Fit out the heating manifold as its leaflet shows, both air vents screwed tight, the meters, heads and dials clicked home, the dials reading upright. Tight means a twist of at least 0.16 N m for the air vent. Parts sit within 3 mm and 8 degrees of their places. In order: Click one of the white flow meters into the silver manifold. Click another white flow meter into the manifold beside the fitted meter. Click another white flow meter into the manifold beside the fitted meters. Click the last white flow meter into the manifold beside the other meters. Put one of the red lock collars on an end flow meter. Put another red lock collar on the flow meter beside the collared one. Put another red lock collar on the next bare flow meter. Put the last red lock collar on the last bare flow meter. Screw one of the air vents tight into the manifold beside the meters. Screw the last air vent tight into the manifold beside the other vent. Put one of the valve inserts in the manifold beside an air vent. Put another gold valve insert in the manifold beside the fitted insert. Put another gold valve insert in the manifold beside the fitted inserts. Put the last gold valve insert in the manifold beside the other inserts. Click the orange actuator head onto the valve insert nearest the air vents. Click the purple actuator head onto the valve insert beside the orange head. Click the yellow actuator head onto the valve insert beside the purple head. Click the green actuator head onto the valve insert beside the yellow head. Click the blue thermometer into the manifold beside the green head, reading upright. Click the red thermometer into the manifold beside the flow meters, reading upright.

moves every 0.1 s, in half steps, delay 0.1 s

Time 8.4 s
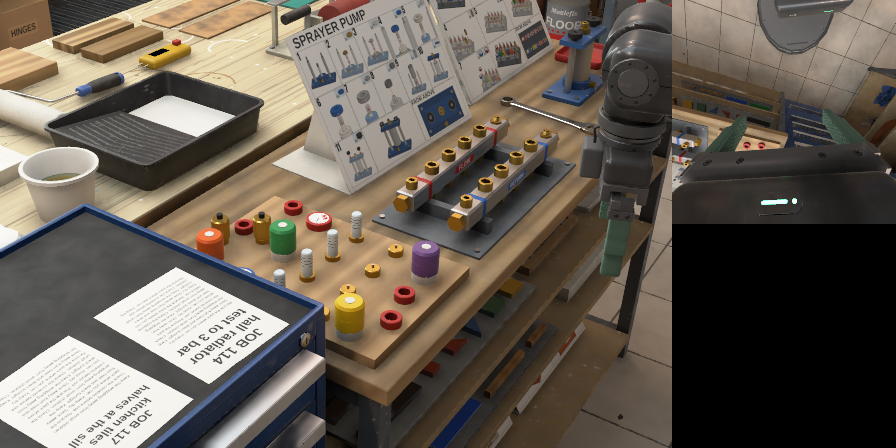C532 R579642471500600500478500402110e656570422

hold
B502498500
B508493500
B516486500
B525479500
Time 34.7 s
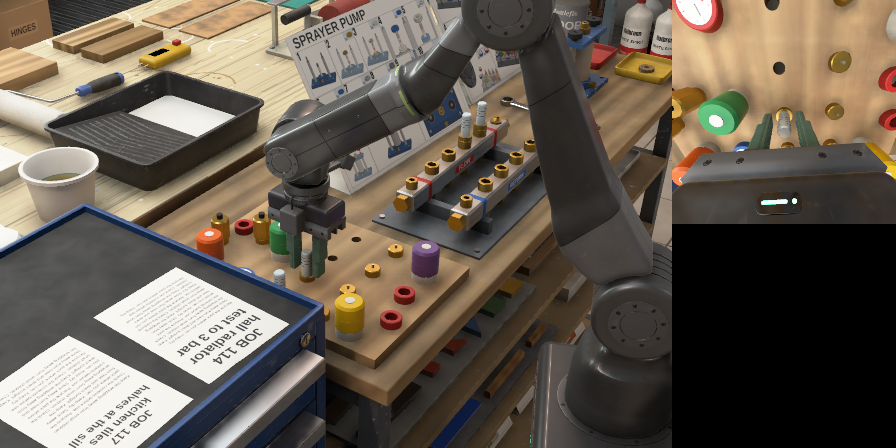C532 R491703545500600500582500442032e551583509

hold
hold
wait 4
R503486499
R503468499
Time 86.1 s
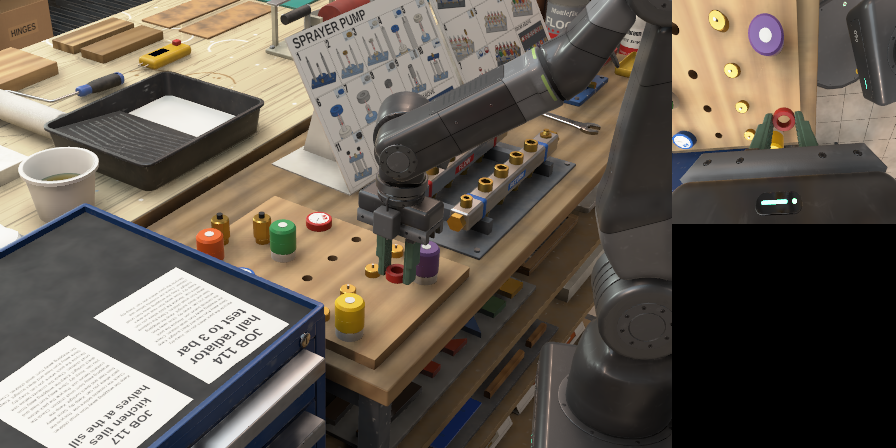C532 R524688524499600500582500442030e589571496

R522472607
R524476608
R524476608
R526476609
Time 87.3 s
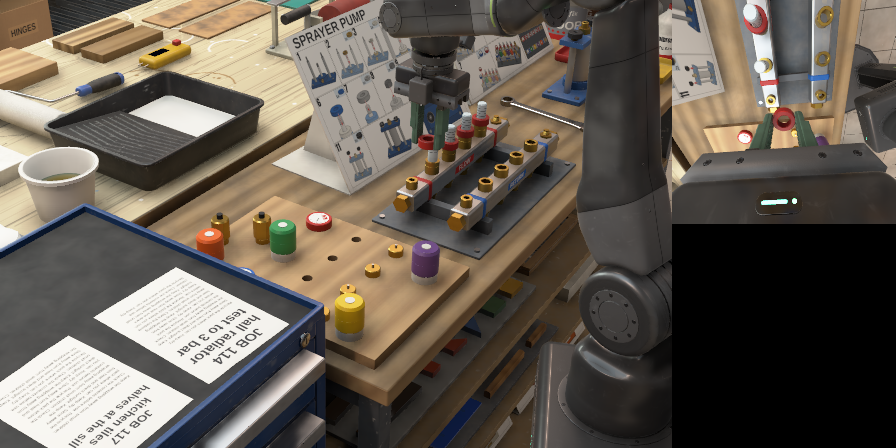C532 R539671593499600499582500442030e581575517

R519500584
R513516553
R506528522
R503522503
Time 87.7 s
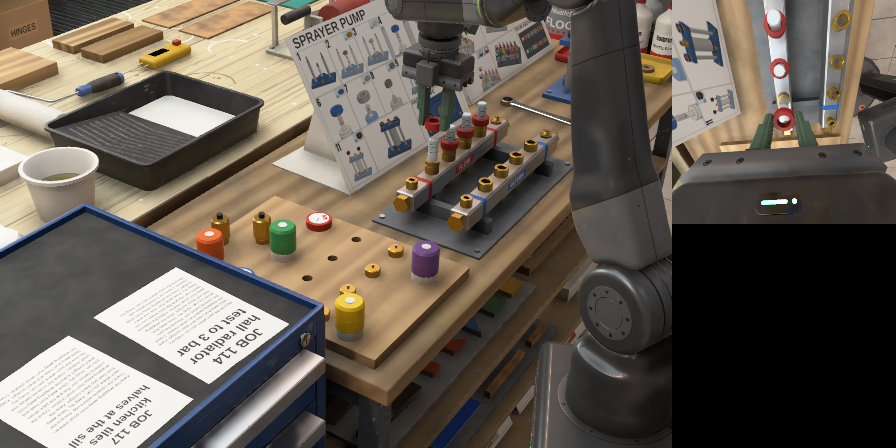C532 R543672609500600499582500442030e577579529

R501512498
hold
R500502496
R502500496
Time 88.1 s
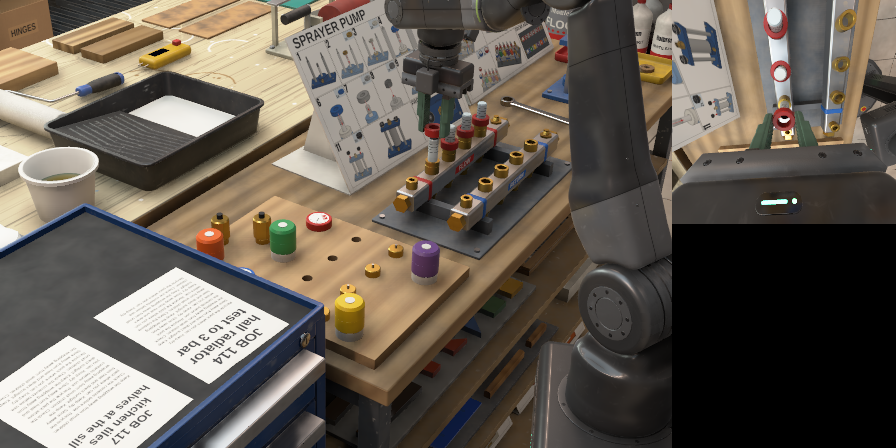C532 R543675609500600500582500442030e576579531

hold
R501500498
R501506498
R501514498
R501522498
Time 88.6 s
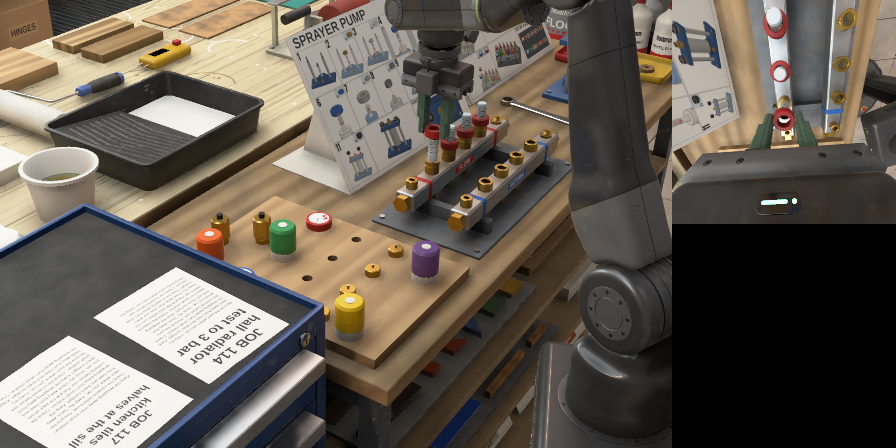C532 R543676609500600500582500442030e576579531

R501530498
R501538498
R501542498
R501532498
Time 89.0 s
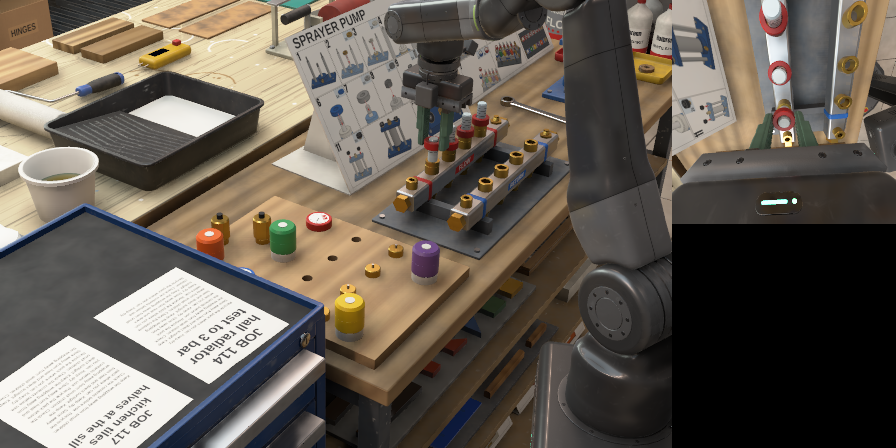C532 R543682609500600500582500442030e575581533

R501518498
R501508498
hold
hold
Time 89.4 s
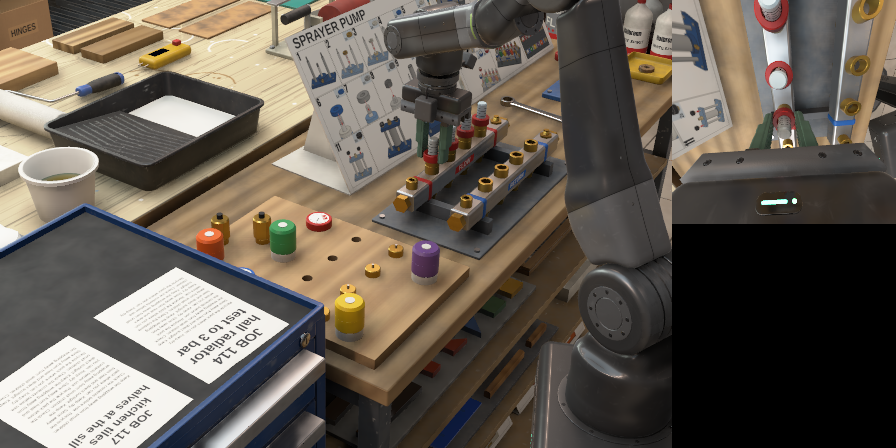C532 R543687609500600500582500442030e573582535

R501500498500500500515
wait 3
R501498498
hold
hold
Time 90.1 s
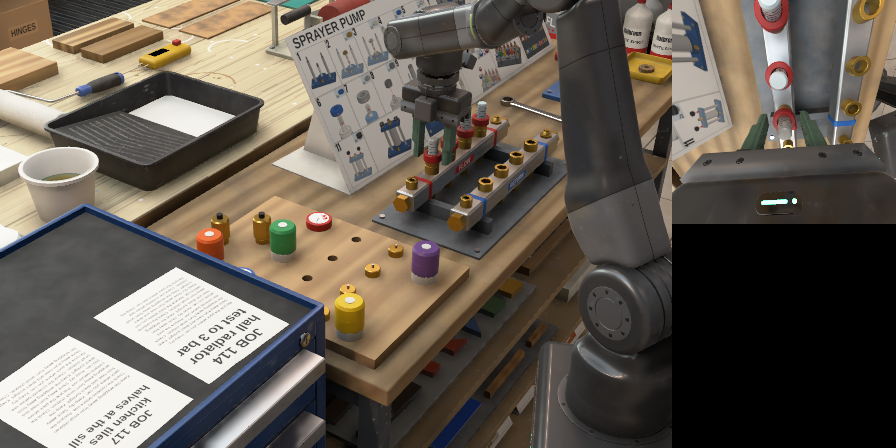C532 R543687609500600500582500442045e573582535

hold
R501496498
R501480498
R501460498
R500432496
R494412493
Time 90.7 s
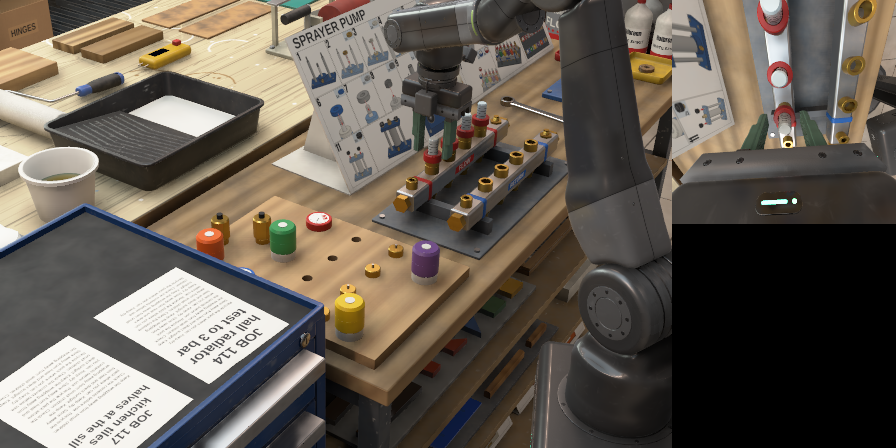C532 R543683609500600500582500442045e574581533

R465420479500494500500
R434446461500490500500
R411480450500488500500
R404504445500486500500
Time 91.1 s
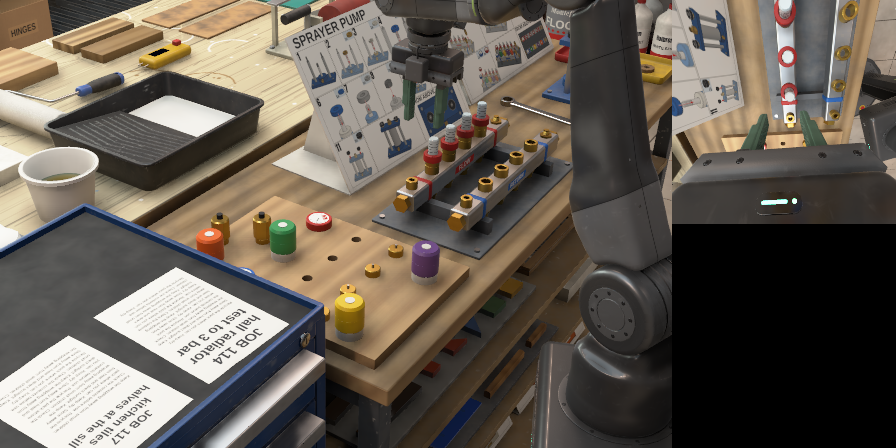C532 R536668605500600500584500445045e575578527

R402518444500482500500
R402522444500480500500
R402524444499480502500
R402522444499480502500
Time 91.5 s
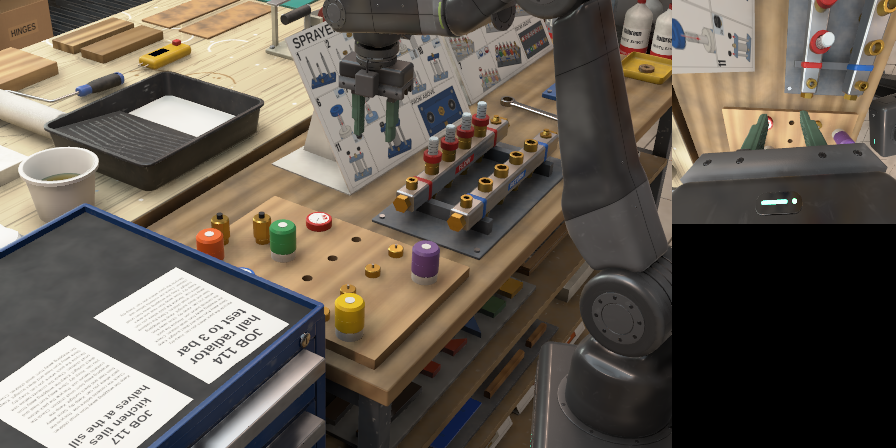C532 R514671593501600500590500456045e567580524

R402520444500480500500
R404522445500482500500
R404522445499482502500
R406524445499484502500
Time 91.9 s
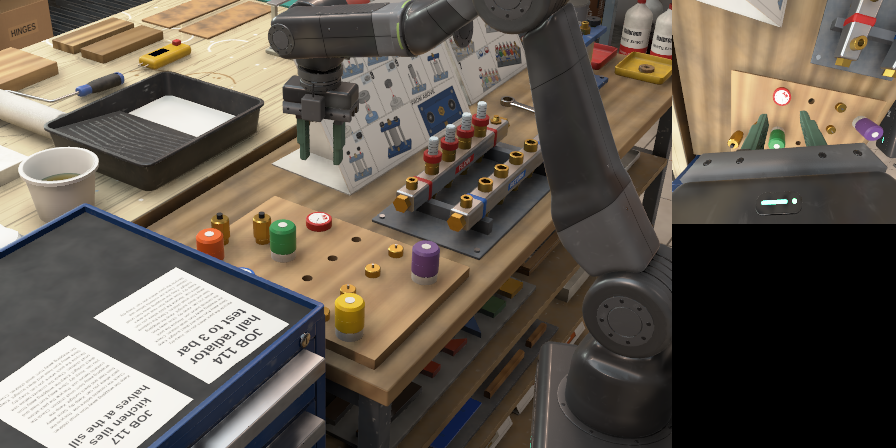C532 R493676582501600500595499470045e556584523

R414530451499486502500
R428536459499488502500
R457538473501492503500
R482536486501496503500
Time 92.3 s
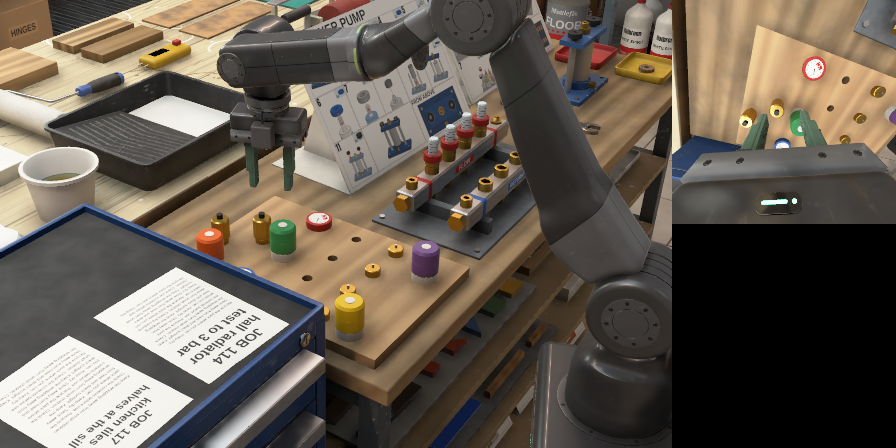C532 R474682572501600500598499480045e544590521

R497526497
R500514500
R503504499500500500500
hold
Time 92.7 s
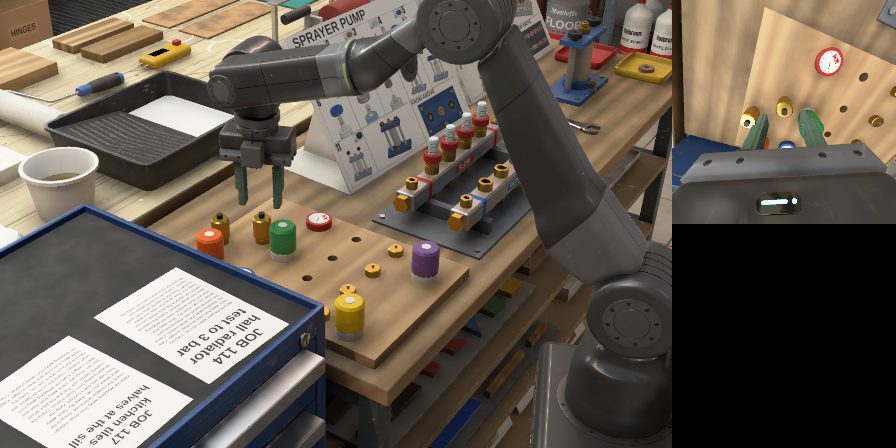C532 R471689571500600500598500482045e541592521

hold
hold
R501508498
R503524499
R503542499
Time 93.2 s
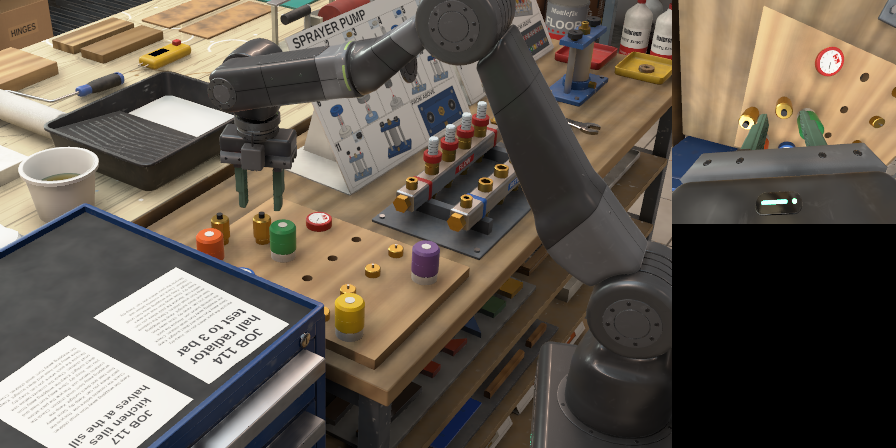C532 R471690570500600500598500482045e541593522

R503556499
R503552499
R503534499
R503514499500500500474
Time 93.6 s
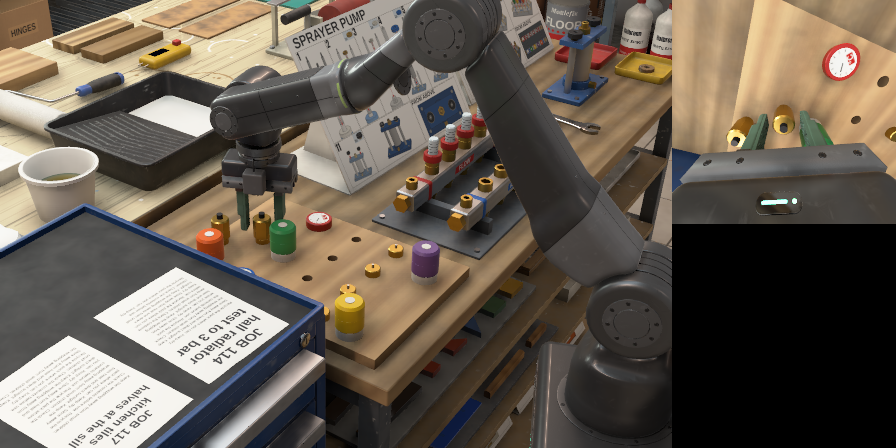C532 R471700570500600500598500482045e537596523

hold
R501500498
hold
hold
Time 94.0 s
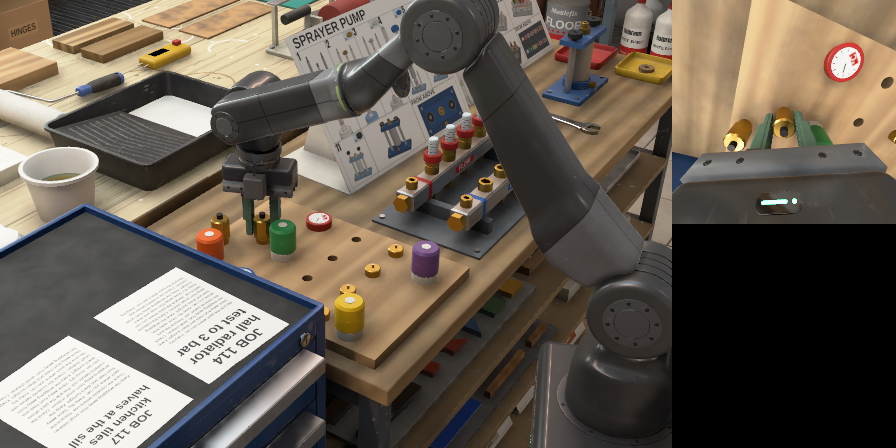C532 R472702570500600500598500482029e536596524

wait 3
R501482498
R503460499
R507430503
R517414511
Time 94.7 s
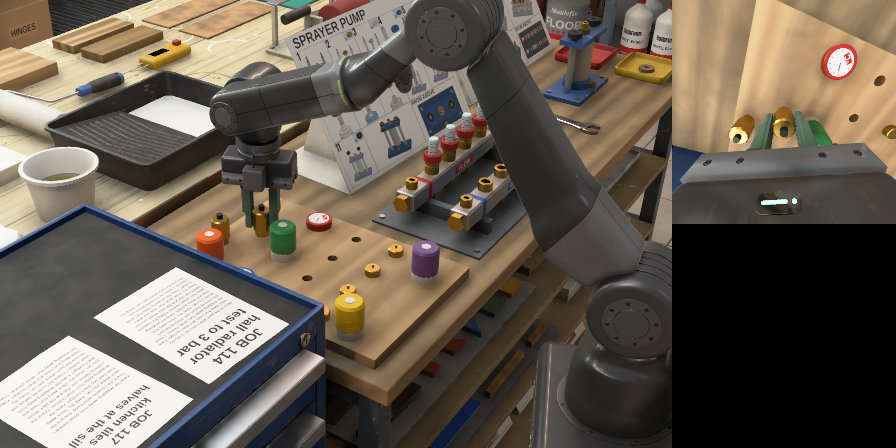C532 R472697570500600500598500482028e538595523

R543422533500504500500
R568446555500506500500
R582466567500508500500
R585478572500508500500
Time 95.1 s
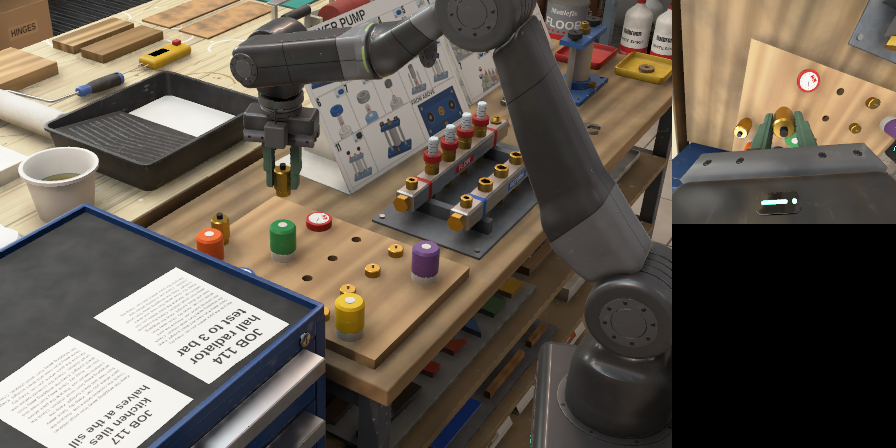C532 R482683579499600500598500479028e547589523

R586484573501508498500
R587486571501510498500
R587486571500510500500
R587484571500510500500
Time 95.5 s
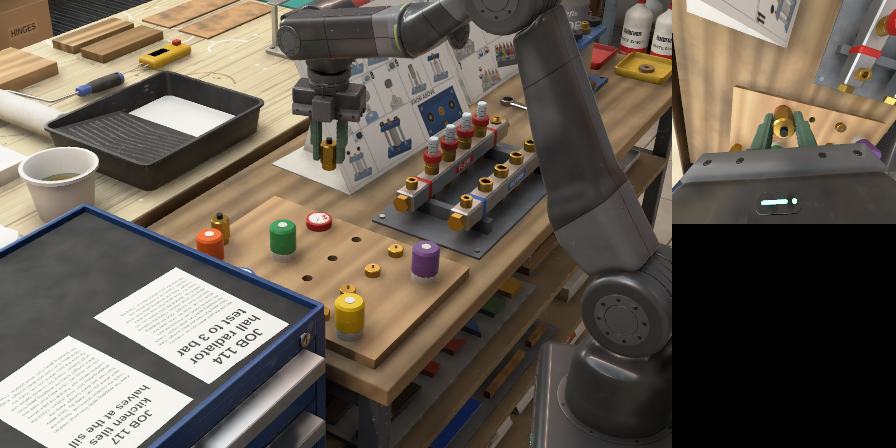C532 R501680595500600500596500473028e556586529

R587484571501512498500
R585484570503512499500
R585486570502512501500
R588484569500512500500
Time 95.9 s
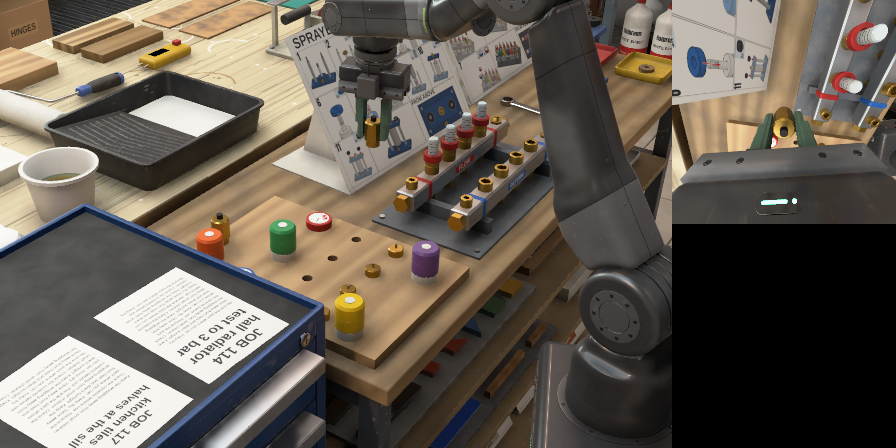C532 R519677611500600500594500465028e563585535

R588484569500512500500
R585484570501512498500
R585484570501510498500
R585486570500510500500
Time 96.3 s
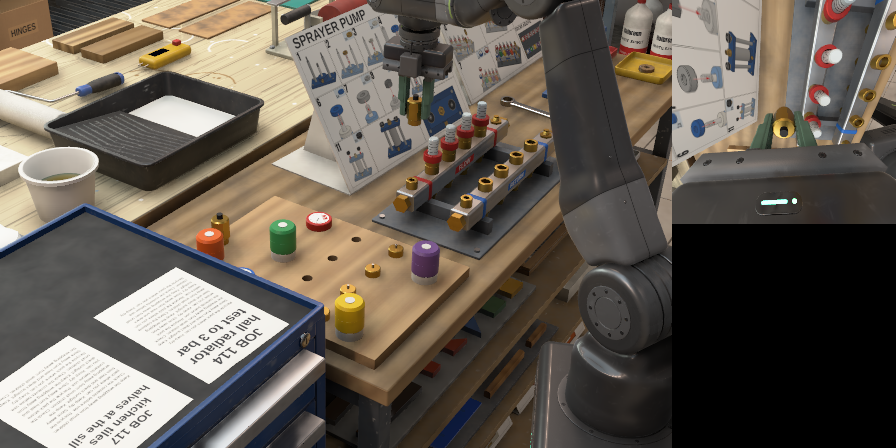C532 R538674626500600500590500456028e569587543

R588486569500512500500
R587484571503512499500
R585484570503510499500
R585486570500508500500
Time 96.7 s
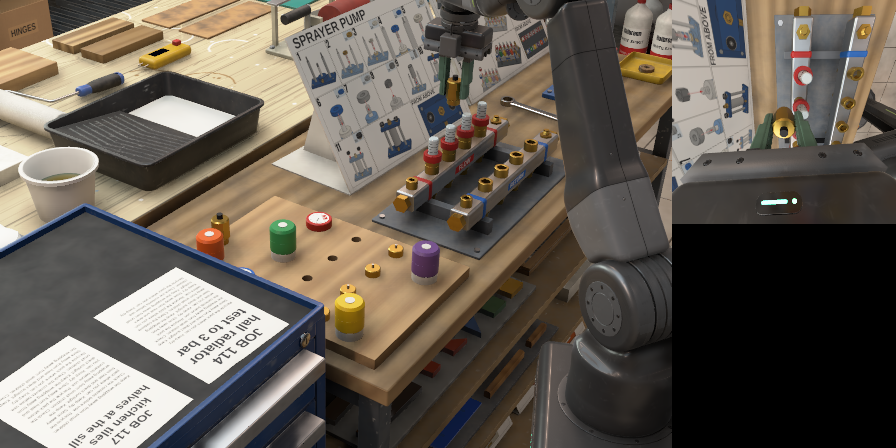C532 R554671640500600500587500450028e575590552

R585498570500508500500
R582512567500508500500
R563538550501506498500
R541560532503504499500
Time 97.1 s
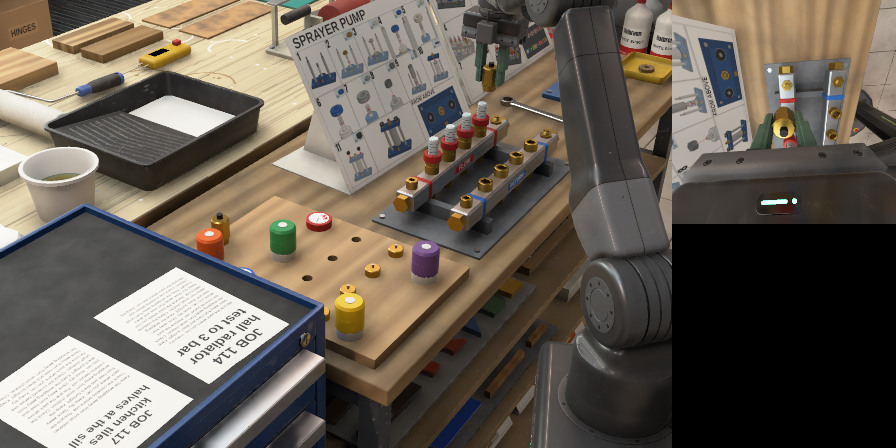C532 R575672657500600499583500444028e581598564

R519560512
R506542502
R501524498
R499514497
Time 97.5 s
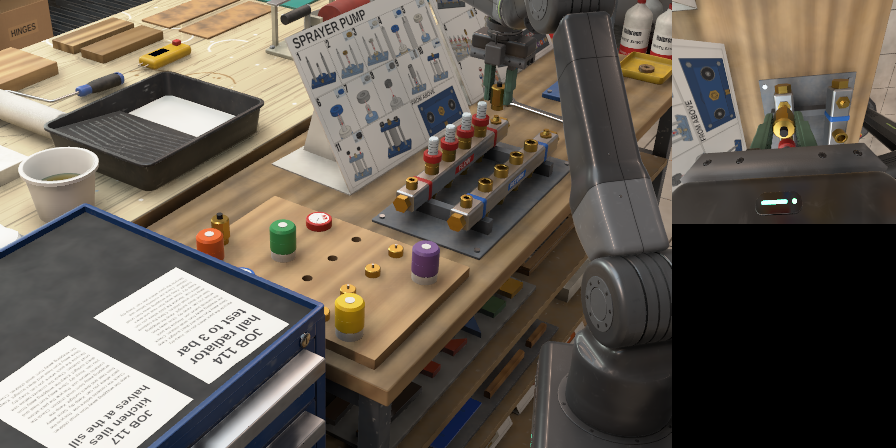C532 R578684660500600500582500443028e583602569

hold
hold
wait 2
R502504496
R502510496
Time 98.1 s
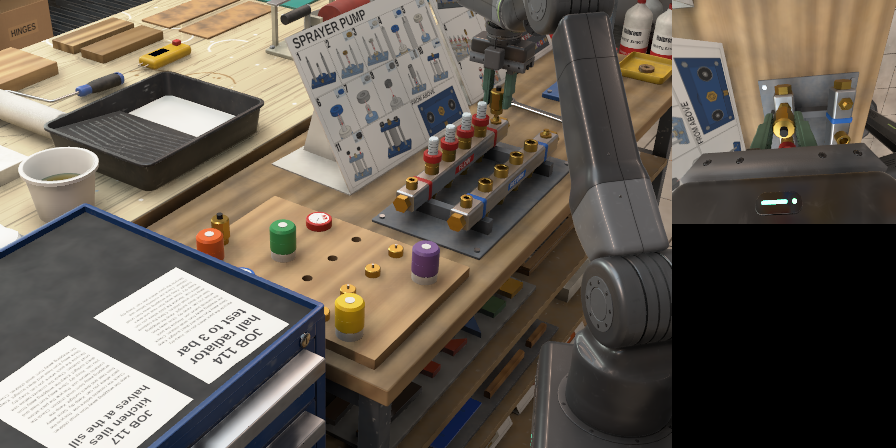C532 R578685660500600500582500443028e583603570

R502512496
R501510498
hold
hold
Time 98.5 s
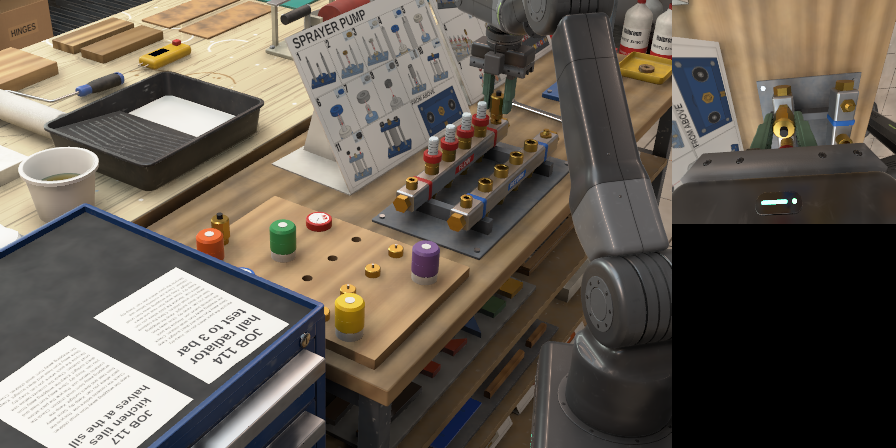C532 R578688660500600500582500443028e583603570

R499500497500524500500
R499500497500550500500
R499500497500576500500
R499500497500596500500
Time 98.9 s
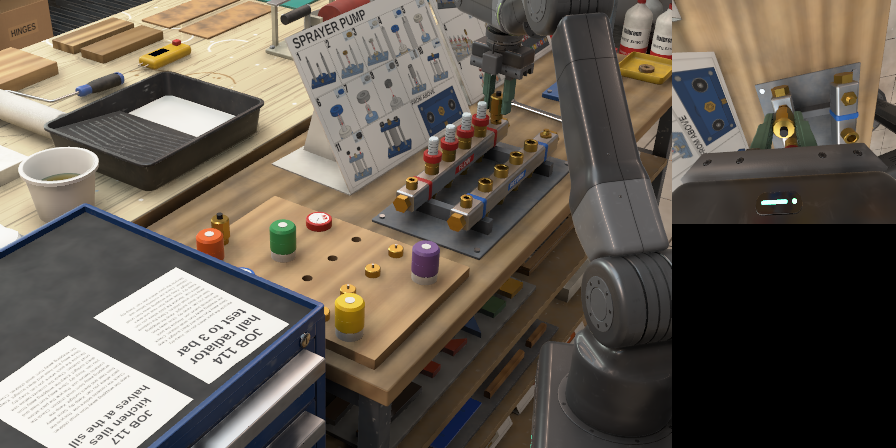C532 R578688660500600500571500430028e583603570

R499500497500606500500
R499500497500608500500
R499500497500608500500
R500500496500608500500
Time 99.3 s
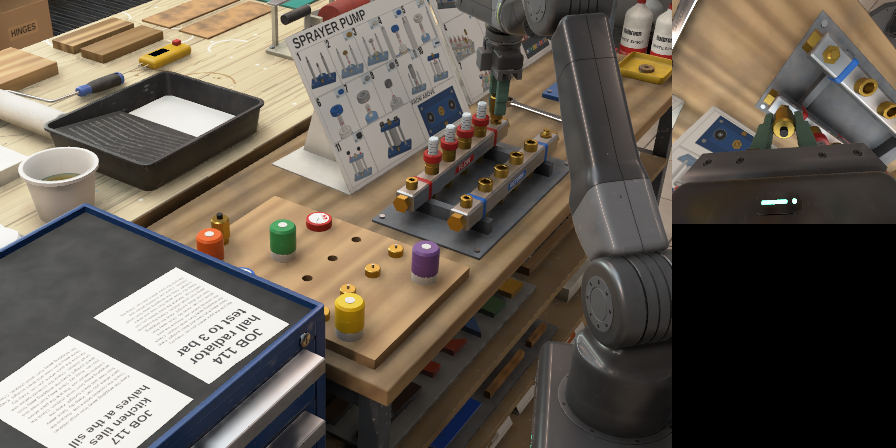C532 R578688660500600500504500400028e583603570

R500500496500608500500
R500500496500608500500
R500500496500608500500
R500500496500608500500
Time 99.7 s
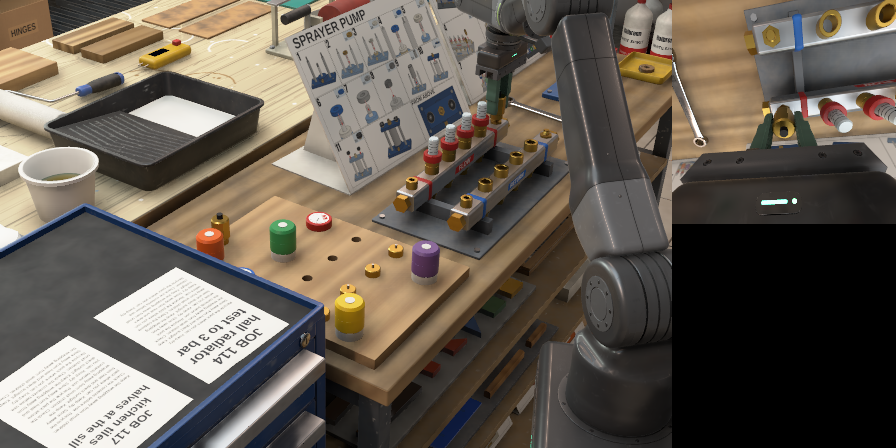C532 R578688660500600500430500428028e583603570

R500500496500608500500
R500500496500608500500
R500500496500608500500
R500500496500608500500
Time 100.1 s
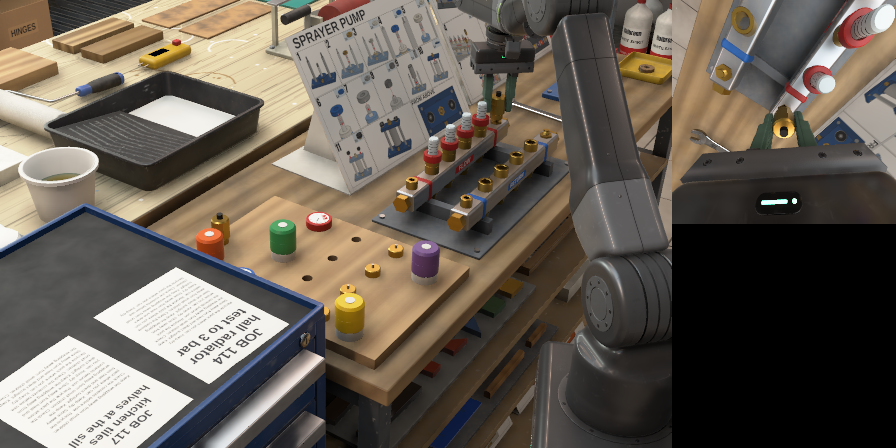C532 R578688660500600500400500500028e583603570

R500500496500608500500
R500500496500608500500
R500500496500608500500
R498500495500608500500
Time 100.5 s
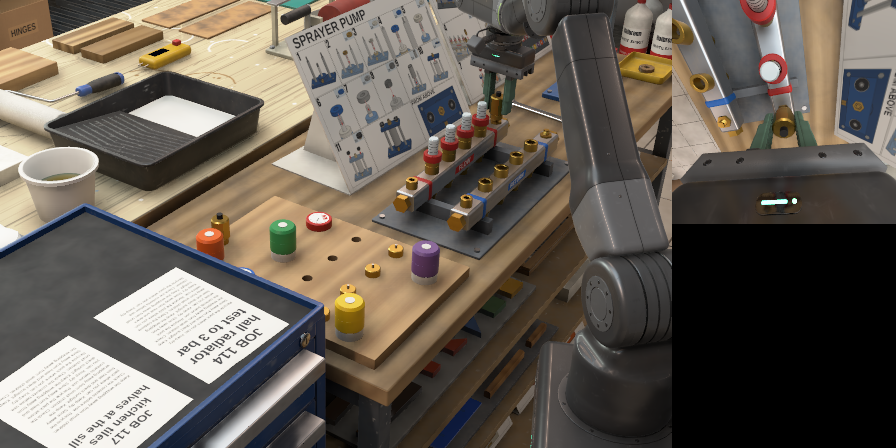C532 R578688660500600500431500572028e583603570

R498500495500608500500
R497500497500608500500
R497500497500608500500
R497500497500608500500
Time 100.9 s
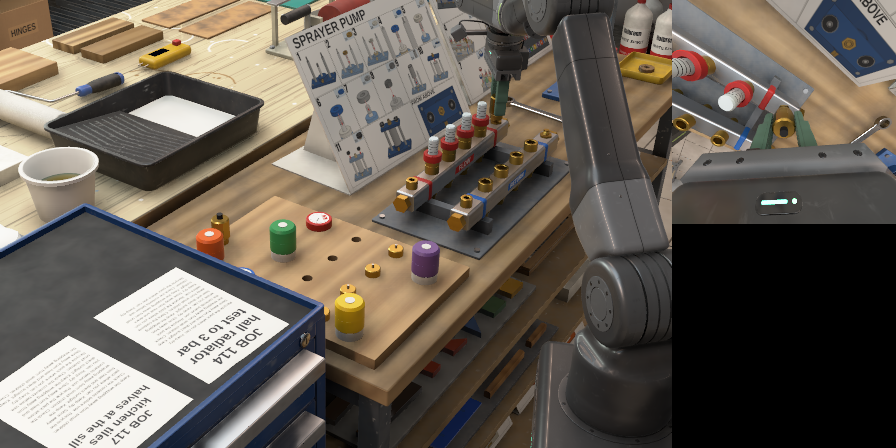C532 R578688660500600500494500600028e583603570

R499500497500608500500
R499500497500604500500
R499500497500586500500
R499500497500562500500
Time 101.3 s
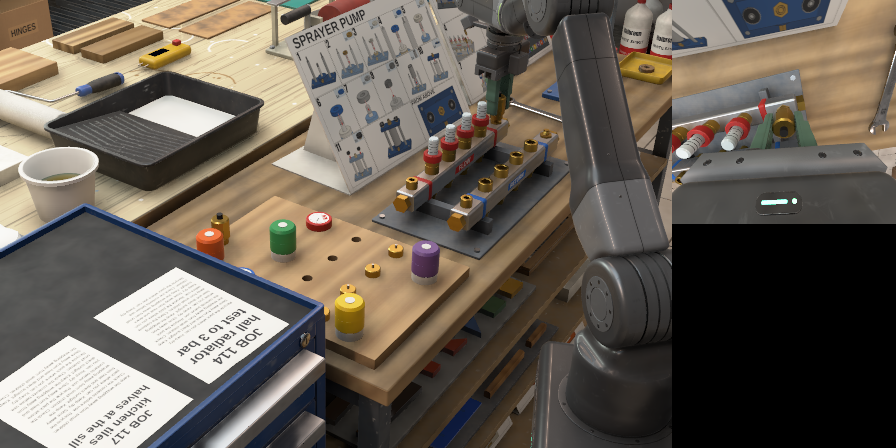C532 R578688660500600500574500567028e583603570

R499500497500534500500
hold
hold
R501498498
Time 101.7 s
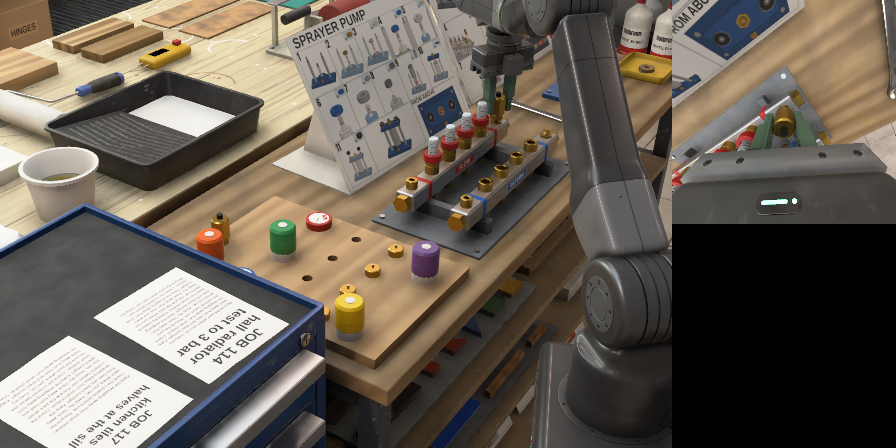C532 R578688660500600500591500543028e583603570

hold
hold
hold
R501498498500500500510
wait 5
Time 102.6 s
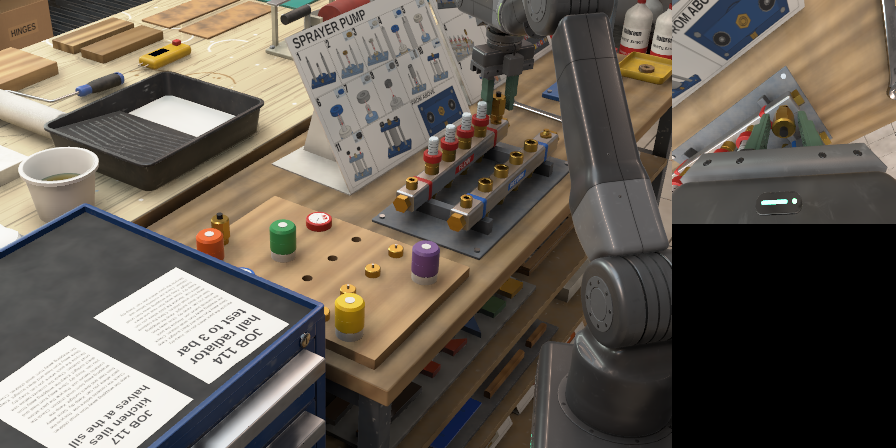C532 R578688660500600500590500543038e583603570

R499498497500498500500
R499498497500480500500
R499500497500456500500
R501500498500424500500
R501498498500398500500
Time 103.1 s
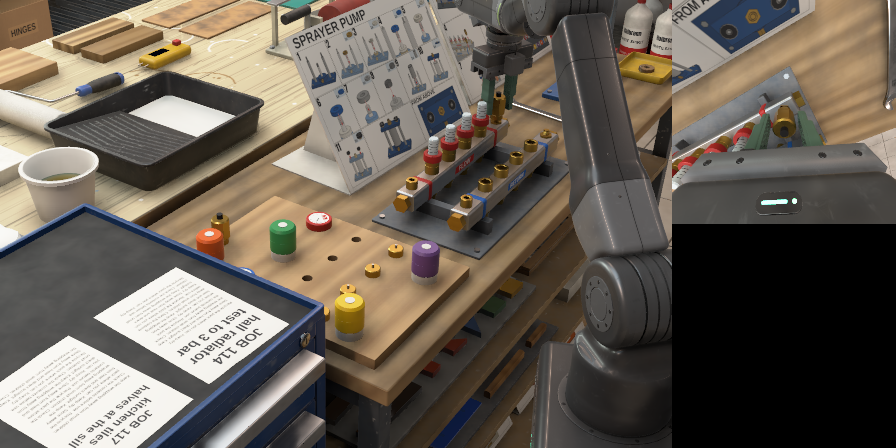C532 R578688660500600500583500556038e583603570

R501498498500386500500
R502498496500382500500
R502498496500380500500
R501498498500380500500
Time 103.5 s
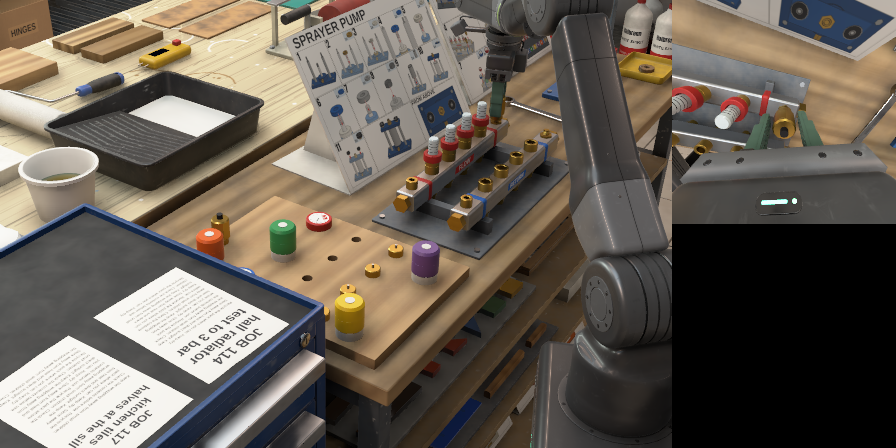C532 R578688660500600500516500599038e583603570

R501498498500382500500
R499498497500382500500
R499498497500380500500
R501498498500380500500
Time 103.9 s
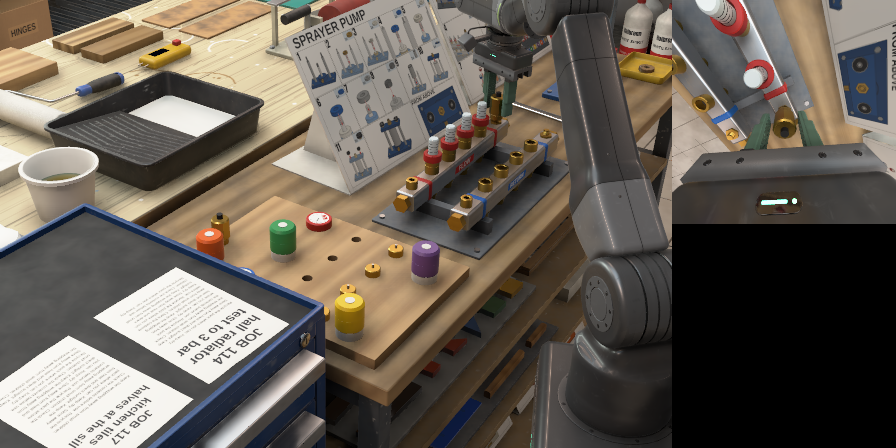C532 R578688660500600500434500575038e583603570

R501498498500382500500
R501498498500382500500
R501498498500382500500
R501500498500382500500
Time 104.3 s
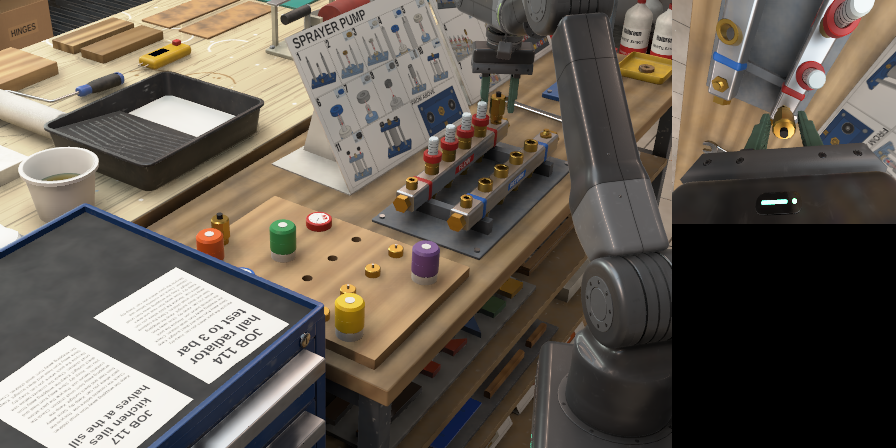C532 R578688660500600500400500496038e583603570

R501500498500380500500
R501498498500380500500
R501498498500382500500
R501498498500382500500
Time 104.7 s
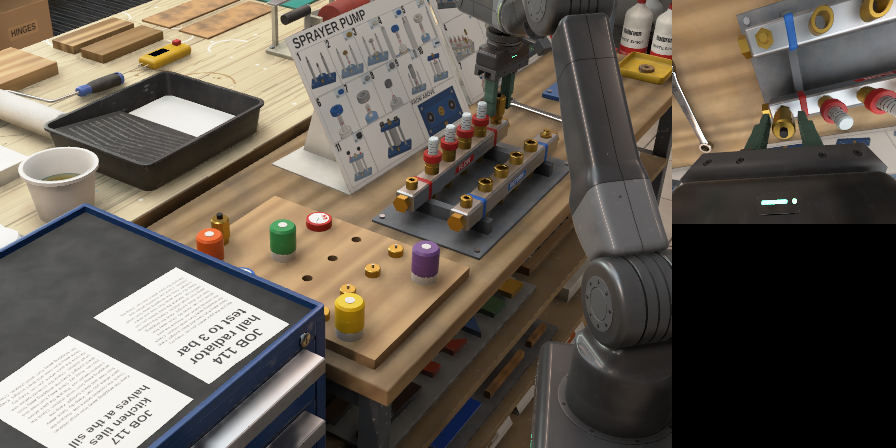C532 R578688660500600500440500420038e583603570

R499498497500380500500
R499498497500380500500
R501500498500382500500
R501500498502382501500
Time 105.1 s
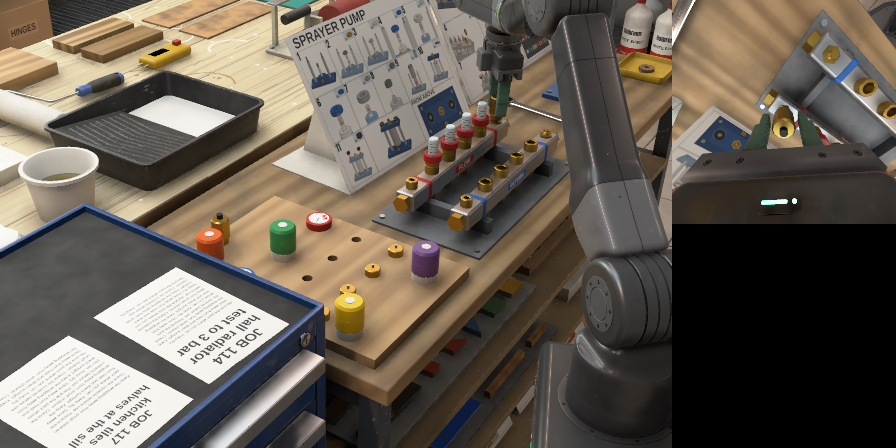C532 R578688660500600499524500403038e583603571

R502498496502382501500
R502496496500382500500
R501498498500400500500
R500500500500426500485
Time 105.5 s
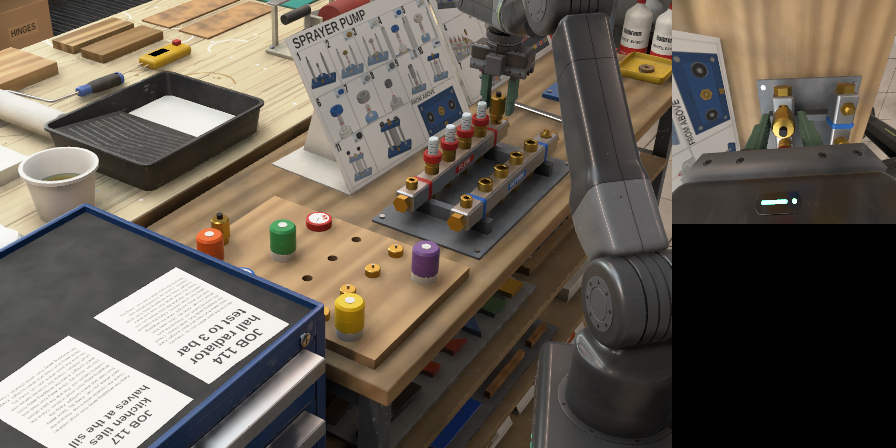C532 R578688659500600500590500457038e583603570

R501498498500458500500
R499498497500484500500
hold
hold
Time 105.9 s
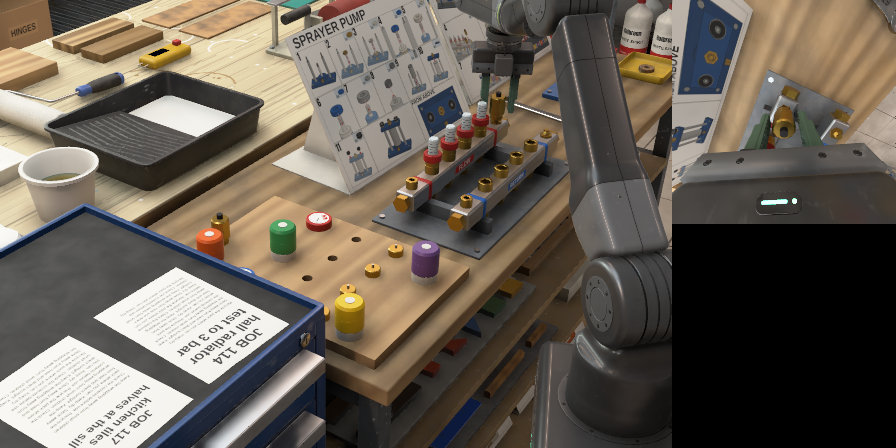C532 R578688660500600499600500492037e583603571

hold
hold
R501498498502500501493
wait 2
R501498498500524500500
R499498497500550500500
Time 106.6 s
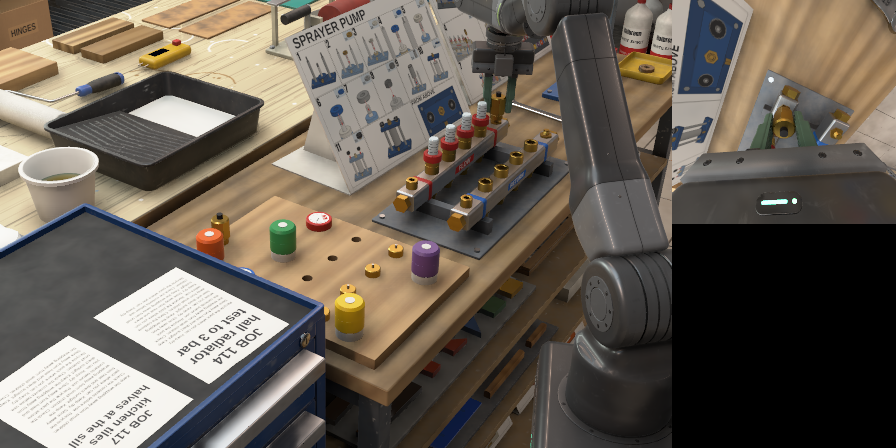C532 R578688660500600500599500490029e583603570

R499498497502578501500
R499498497500598500500
R501498498500608500500
R501498498500604500500
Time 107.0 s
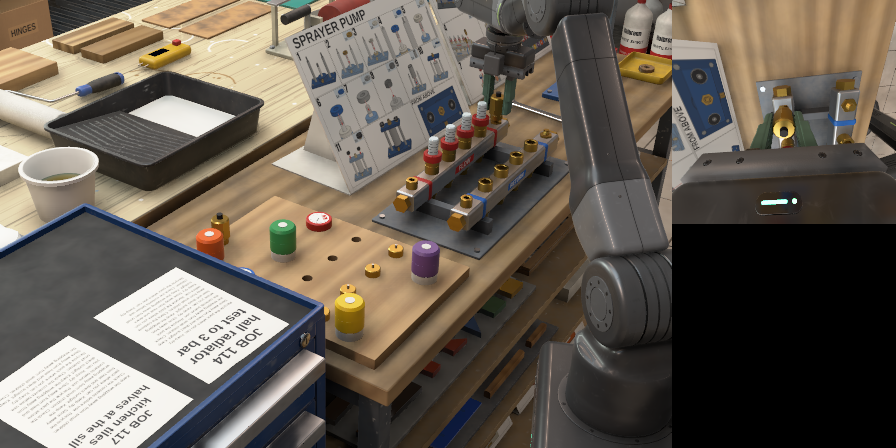C532 R578688660500600500575500434029e583603571

R501498498500580500500
R501498498500552500500
R501498498500540500500
R502498496500538500500
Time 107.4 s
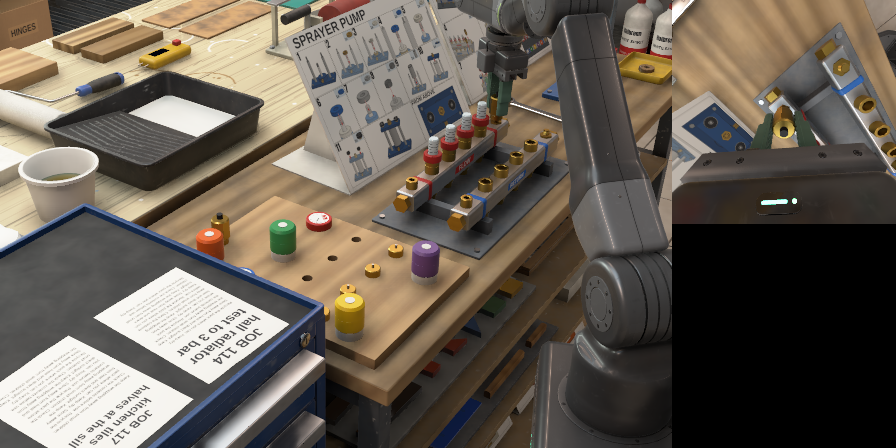C532 R578688660500600500531500405029e583603571

R502498496500536500500
R502498496500540500500
R502498496500566500500
R502498496500594500500
